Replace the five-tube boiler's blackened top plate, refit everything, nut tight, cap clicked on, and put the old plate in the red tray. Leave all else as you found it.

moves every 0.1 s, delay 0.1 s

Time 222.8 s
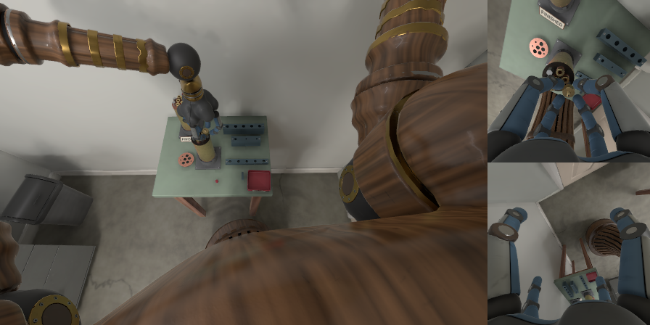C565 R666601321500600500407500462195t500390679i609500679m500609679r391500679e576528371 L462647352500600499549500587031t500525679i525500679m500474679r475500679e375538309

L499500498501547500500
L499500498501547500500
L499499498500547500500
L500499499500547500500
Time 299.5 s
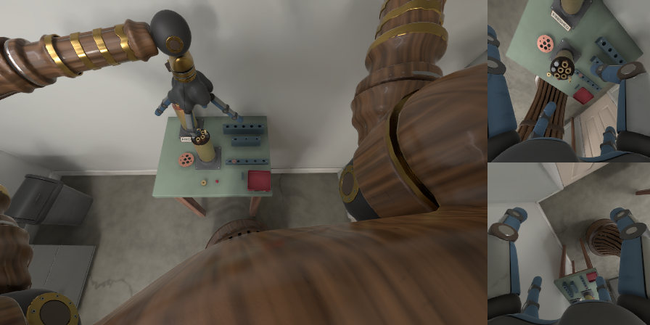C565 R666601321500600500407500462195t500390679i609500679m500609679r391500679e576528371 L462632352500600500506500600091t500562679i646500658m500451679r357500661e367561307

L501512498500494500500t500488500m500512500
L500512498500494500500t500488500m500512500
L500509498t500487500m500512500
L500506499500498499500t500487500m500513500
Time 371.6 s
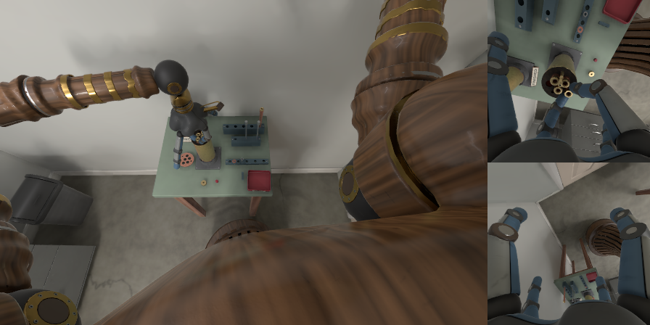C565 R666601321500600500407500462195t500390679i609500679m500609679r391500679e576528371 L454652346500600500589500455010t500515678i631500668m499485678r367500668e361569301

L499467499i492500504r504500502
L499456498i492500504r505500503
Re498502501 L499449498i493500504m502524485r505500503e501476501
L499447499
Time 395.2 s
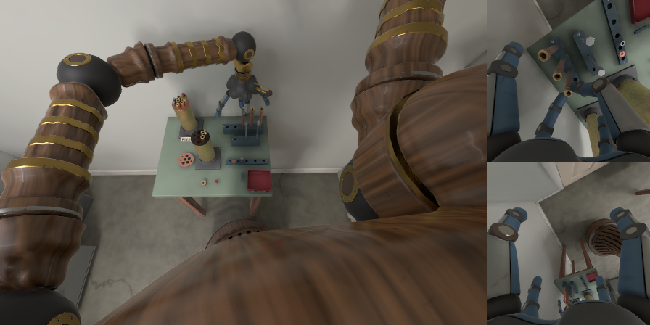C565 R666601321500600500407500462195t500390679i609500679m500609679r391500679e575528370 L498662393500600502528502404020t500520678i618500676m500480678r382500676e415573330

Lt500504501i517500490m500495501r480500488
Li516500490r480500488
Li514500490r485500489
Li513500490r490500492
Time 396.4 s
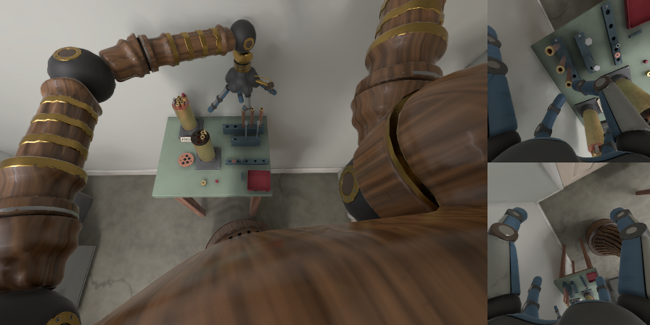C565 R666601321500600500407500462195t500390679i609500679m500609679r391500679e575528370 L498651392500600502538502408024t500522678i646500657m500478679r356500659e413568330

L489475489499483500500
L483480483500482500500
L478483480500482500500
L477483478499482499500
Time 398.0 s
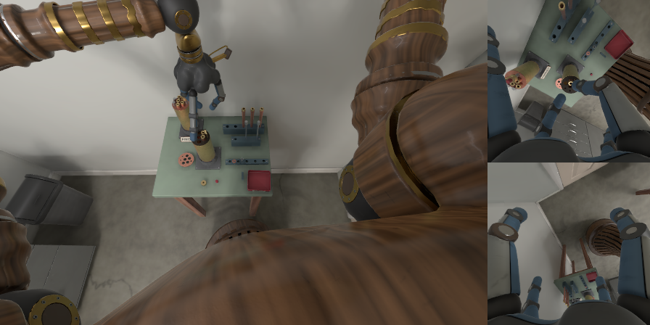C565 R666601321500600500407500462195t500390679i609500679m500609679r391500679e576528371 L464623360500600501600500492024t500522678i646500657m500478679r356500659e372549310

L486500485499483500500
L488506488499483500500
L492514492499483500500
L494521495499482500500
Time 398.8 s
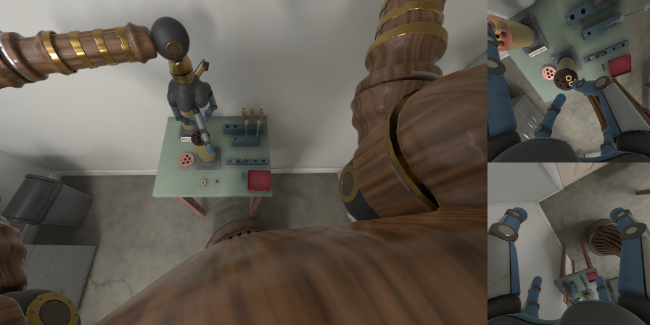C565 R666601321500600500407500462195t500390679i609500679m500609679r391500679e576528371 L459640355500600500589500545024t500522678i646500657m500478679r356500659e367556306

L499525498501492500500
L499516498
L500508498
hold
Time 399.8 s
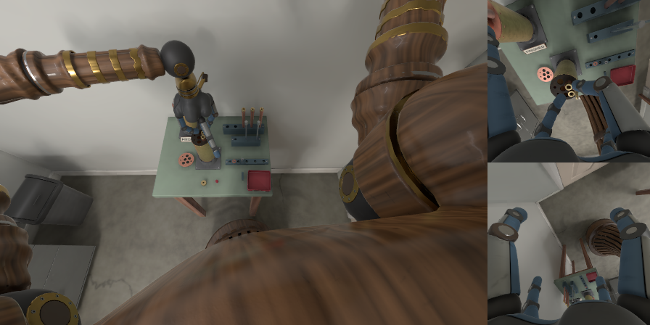C565 R666601321500600500407500462195t500390679i609500679m500609679r391500679e576528371 L459648355500600500587500549024t500522678i646500657m500478679r356500659e367562307

L499513498
L499512497
L499508498
hold
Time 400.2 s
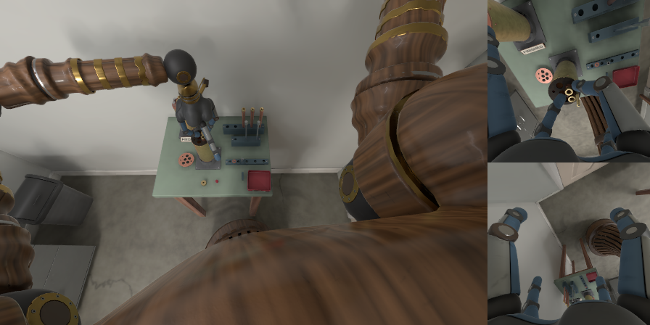C565 R666601321500600500407500462195t500390679i609500679m500609679r391500679e576528371 L458653355500600500587500549024t500522678i646500657m500478679r356500659e367564307

hold
hold
Lt500496500m500505500r498500498
L499500499
Lt500496500m500505500
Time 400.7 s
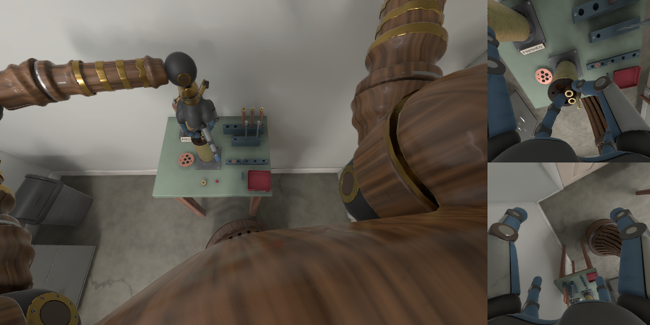C565 R666601321500600500407500462195t500390679i609500679m500609679r391500679e576528371 L458654355500600500587500549019t500519679i646500657m500481679r357500660e367565307

Lt500496500m500506499
Lt500496501m500506500
Lt500499500m500502499
Lt500494495i497500503m500511493r499500499
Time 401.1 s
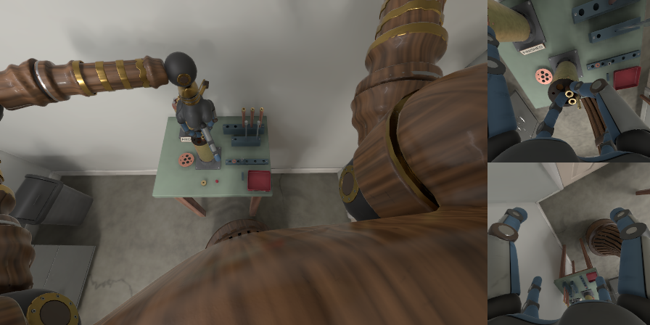C565 R666601321500600500407500462195t500390679i609500679m500609679r391500679e576528371 L458654355500600500587500549014t500517680i646500657m500484680r357500660e367565307

Lt500487490i493500506m500520486r503500502
Lt500482489i493500506m500525483r507500505
Lt500483490i492500506r508500506
Li492500506m499523485r505500504
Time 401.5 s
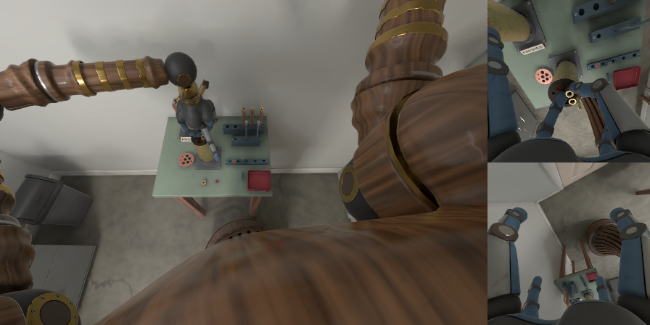C565 R666601321500600500407500462195t500390679i609500679m500609679r391500679e576528371 L458654355500600500587500549010t500516678i640500663m501486678r366500667e367565307

Li492500506m498523485r502500501
Li492500505
Li492500505r501500500
Li492500505r505500503
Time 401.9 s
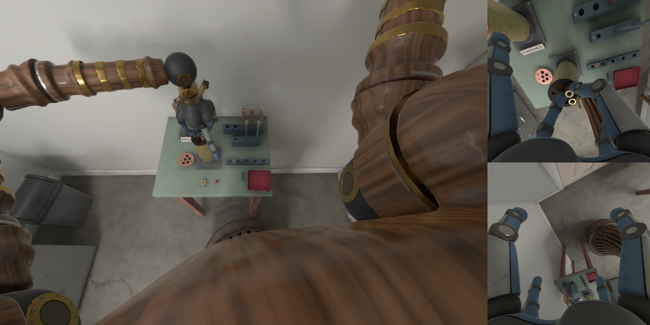C565 R666601321500600500407500462195t500390679i609500679m500609679r391500679e576528371 L458654355500600500587500549010t500515678i630500670m501486678r370500670e367565307

Li492500505r507500504
Li492500504m498523485r507500504
hold
Lr504500502
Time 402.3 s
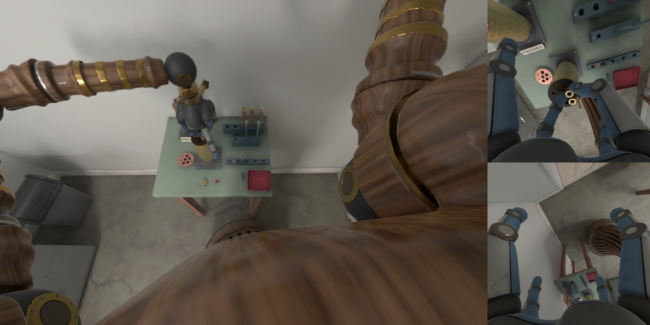C565 R666601321500600500407500462195t500390679i609500679m500609679r391500679e576528371 L458654355500600500587500549010t500515678i621500675m501486678r377500674e367565307

L499495498i496500501
L499490498
L500481498i497500501r503500501
L500471499
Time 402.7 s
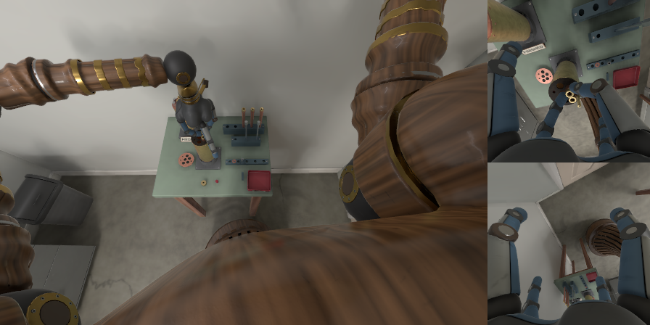C565 R666601321500600500407500462195t500390679i609500679m500609679r391500679e576528371 L458651355500600500587500549010t500515678i616500676m500486678r380500675e367562306

L499461499e501482500
L499452499r503500501e500480499
L500447498e500475498
L500446498
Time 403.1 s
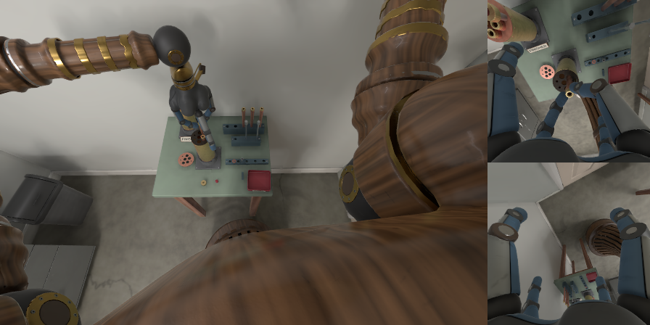C565 R666601321500600500407500462195t500390679i609500679m500609679r391500679e576528371 L458630355500600501587499549010t500515678i615500677m500486678r384500677e366552305

L499447498
L499445499
L499446499
L499447499
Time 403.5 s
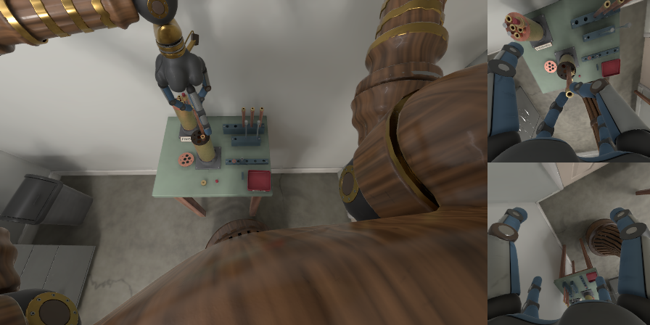C565 R666601321500600500407500462195t500390679i609500679m500609679r391500679e576528371 L458606355500600501587499549010t500515678i615500677m500486678r385500677e367539303

L499450498
L500455498
L500468499499498500500
L499485499499496500500
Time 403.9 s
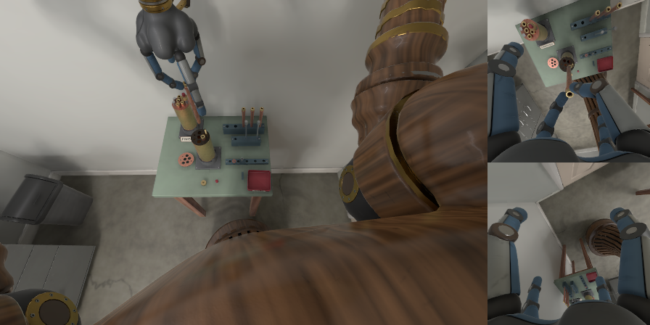C565 R666601321500600500407500462195t500390679i609500679m500609679r391500679e576528371 L458588355500600500586500550010t500515678i615500677m500486678r385500677e369529302

L500496500500494500500
L502500502500492500500
L504500504500489500500
L506499506500487500500
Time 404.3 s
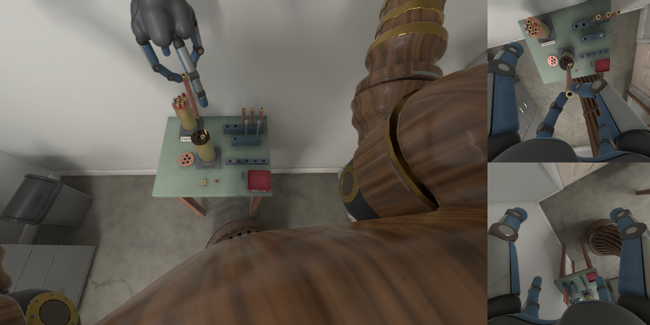C565 R666601321500600500407500462195t500390679i609500679m500609679r391500679e576528371 L459587356500600500581500559010t500515678i615500677m500486678r385500677e370527302

L508499509501485500500
L510499512501483500500
L512499514500483500500
L514499516500483500500
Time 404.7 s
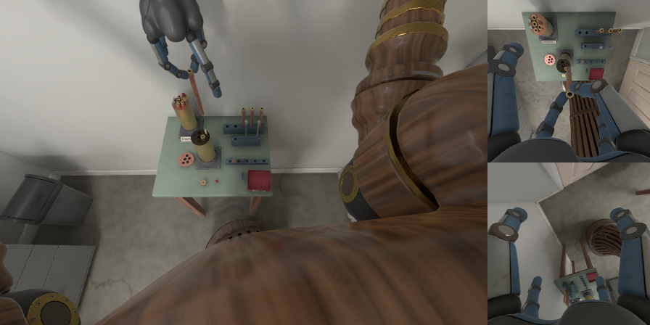C565 R666601321500600500407500462195t500390679i609500679m500609679r391500679e576528371 L463587361500600500565500576010t500515678i615500677m500486678r385500677e376525306

L515505517501482500500
L515517518501482500500
L515525518501482500500e518515518
L515528518501482500500e518518518
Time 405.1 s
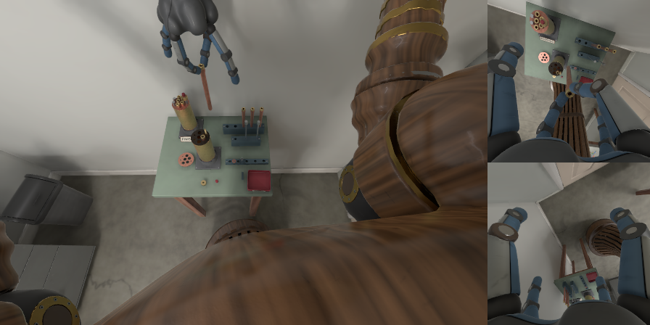C565 R666601321500600500407500462195t500390679i609500679m500609679r391500679e576528371 L470592370500600500542501591010t500515678i615500677m500486678r385500677e384527312

L514528518501482500500e519515516
L514527518501482500500e520514515
L516527517501482499500e521514515
L516528517501482499500
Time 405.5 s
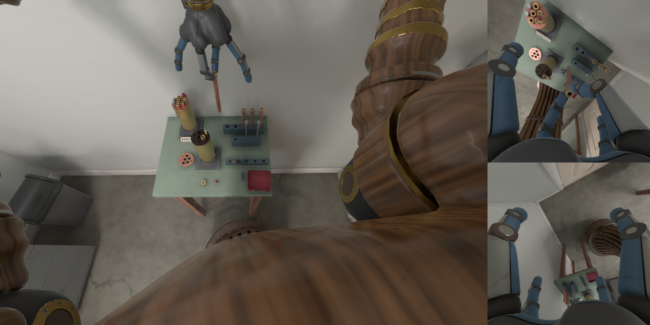C565 R666601321500600500407500462195t500390679i609500679m500609679r391500679e576528370 L477605378500600499515501599010t500515678i615500677m500486678r385500677e392533318

L515527518501483500500
L514527517501483500500
L513527515501484500500m499522486
L511527514501486500500
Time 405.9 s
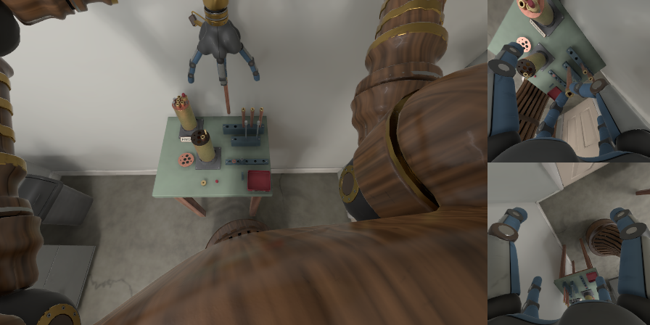C565 R666601321500600500407500462195t500390679i609500679m500609679r391500679e575528370 L484620388500600499485501599010t500515678i615500677m500486678r385500677e401539324

L509527511501489499500
L507527507501492499500
L504528504501494500500
L502528503501496500500
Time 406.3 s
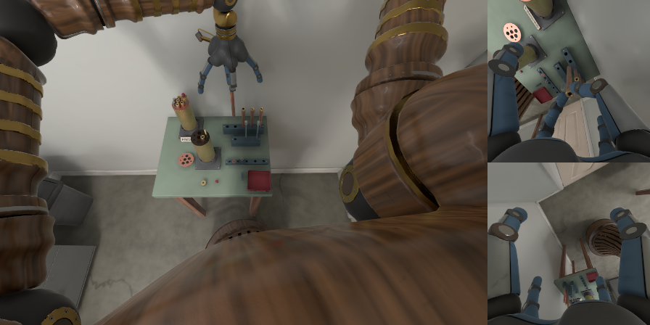C565 R666601321500600500407500462195t500390679i609500679m500609679r391500679e575528370 L487632392500600500471500596010t500515678i615500677m500486678r385500677e406546327

L501528500
L500525499
L499517498
hold
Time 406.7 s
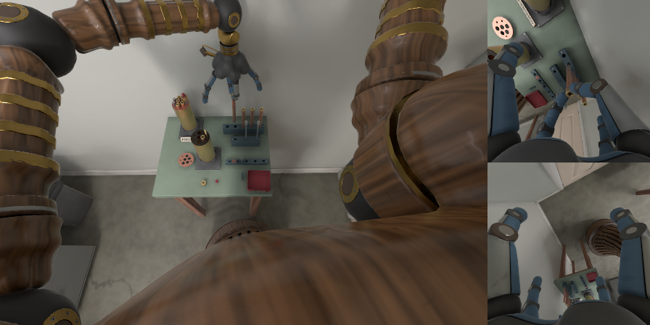C565 R666601321500600500407500462195t500390679i609500679m500609679r391500679e575528370 L488644392500600500470500595010t500515678i615500677m500486678r385500677e407552328

hold
hold
hold
L500499499
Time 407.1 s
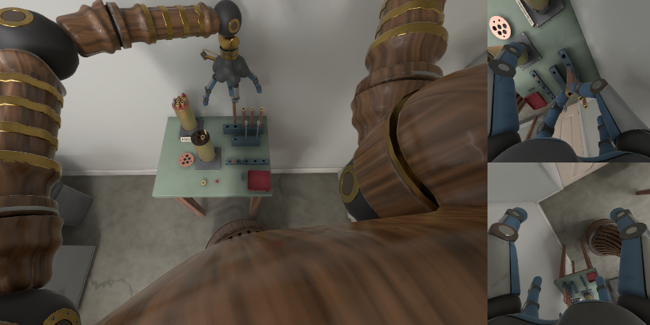C565 R666601321500600500407500462195t500390679i609500679m500609679r391500679e576528370 L488644393500600500470500595010t500515678i615500677m499486678r385500677e407552328

hold
hold
hold
hold
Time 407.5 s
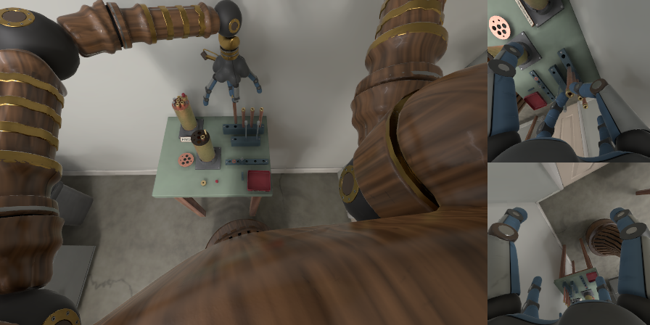C565 R666601321500600500407500462195t500390679i609500679m500609679r391500679e575528370 L488644393500600500470500595010t500515678i615500677m499486678r385500677e407552328

hold
hold
L499499498
L499500498
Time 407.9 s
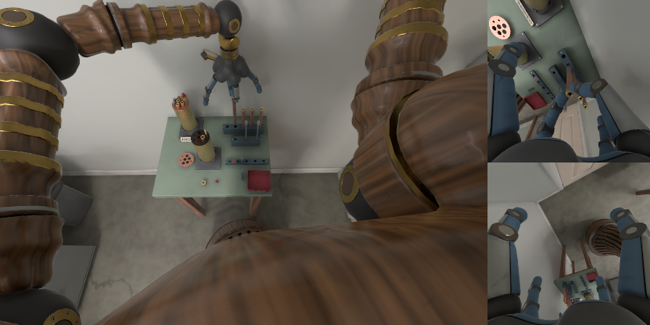C565 R666601321500600500407500462195t500390679i609500679m500609679r391500679e576528370 L488644393500600500470500595010t500515678i615500677m499486678r385500677e407552328

L499503498
L498505498
L498506497
L498506497
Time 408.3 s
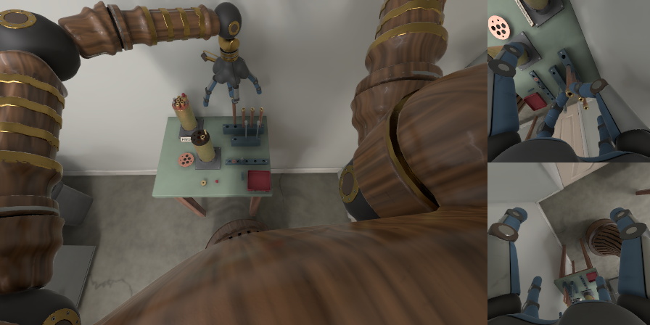C565 R666601321500600500407500462195t500390679i609500679m500609679r391500679e575528370 L487646392500600500470500595010t500515678i615500677m499486678r385500677e407554328

L499505497
L499504498t500484490m501522487
L499503498
L499502498
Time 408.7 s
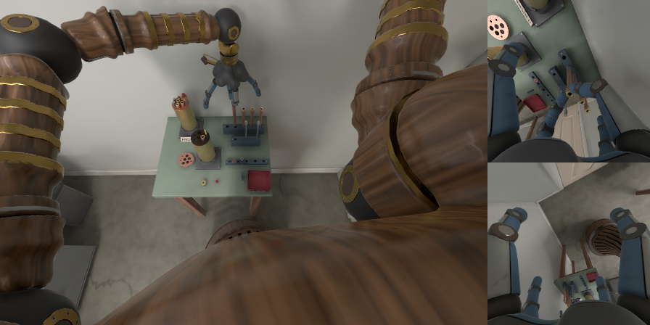C565 R666601321500600500407500462195t500390679i609500679m500609679r391500679e576528370 L487649392500600500470500595010t500515677i615500677m500485678r385500677e407555328

hold
Lm499523485
hold
hold
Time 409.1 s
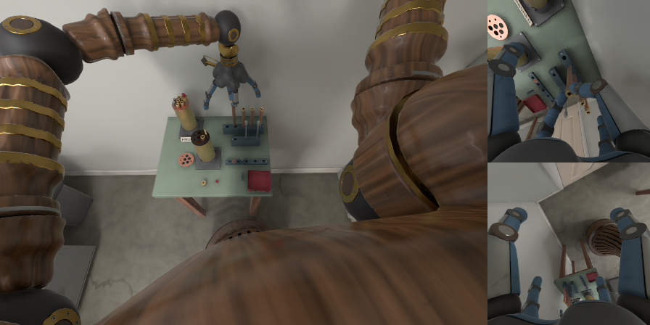C565 R666601321500600500407500462195t500390679i609500679m500609679r391500679e576528370 L487649392500600500470500595010t500515677i615500677m501485678r385500677e407555328

hold
hold
hold
hold
L500498499
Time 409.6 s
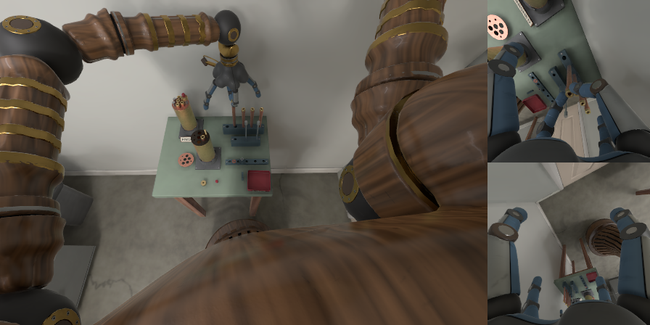C565 R666601321500600500407500462195t500390679i609500679m500609679r391500679e576528370 L487649392500600500470500595010t500515677i615500677m501485678r385500677e407555328

L501498499499499500500
hold
L500499498499500499500
L500499498
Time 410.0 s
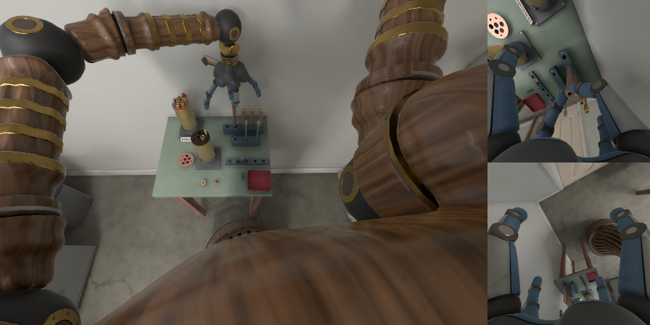C565 R666601321500600500407500462195t500390679i609500679m500609679r391500679e575528370 L488649392501600498470502595010t500515677i615500677m501485678r385500677e407556328

hold
hold
hold
hold
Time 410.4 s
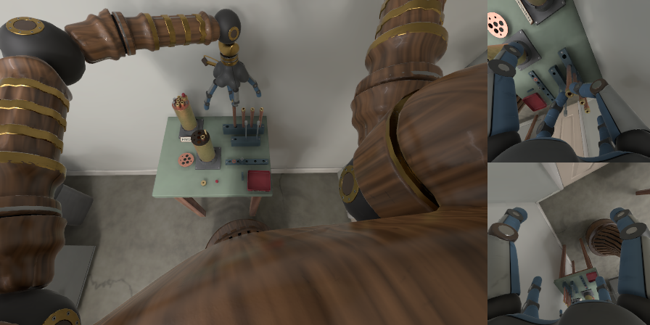C565 R666601321500600500407500462195t500390679i609500679m500609679r391500679e576528370 L488649392501600498470502595010t500515677i615500677m500485678r385500677e408556328

hold
hold
hold
hold
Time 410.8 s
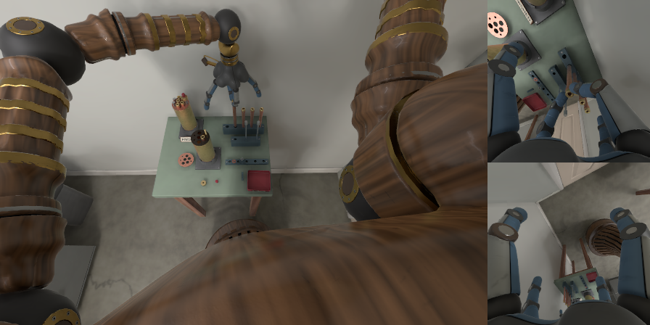C565 R666601321500600500407500462195t500390679i609500679m500609679r391500679e576528370 L488649392501600498470502595010t500515677i615500677m500485678r385500677e407556328

hold
hold
hold
hold
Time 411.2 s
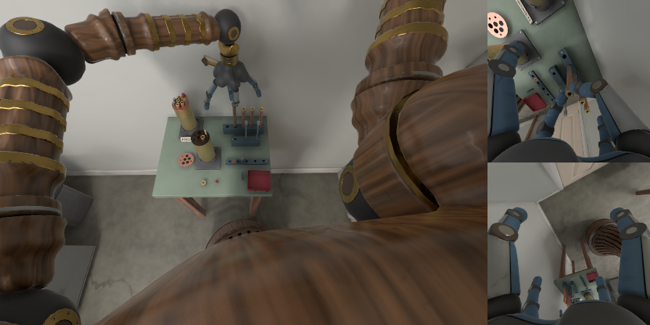C565 R666601321500600500407500462195t500390679i609500679m500609679r391500679e576528370 L488649392501600498470502595010t500515677i615500677m500485678r385500677e407556328

L500499499
L500500499
L500501498m498523485
L500502498
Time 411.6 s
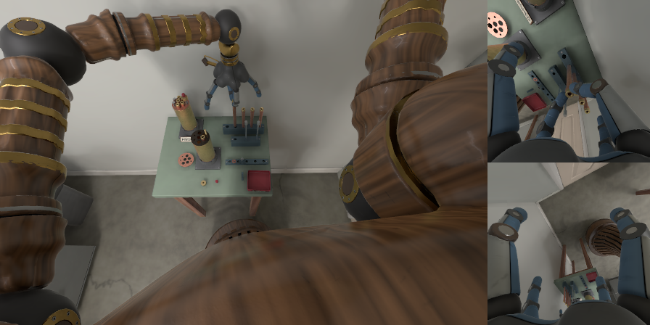C565 R666601321500600500407500462195t500390679i609500679m500609679r391500679e575528370 L488650392501600498470502595010t500515677i615500677m500485678r385500677e408556328

L500503498
L499503498
hold
Lm503523485
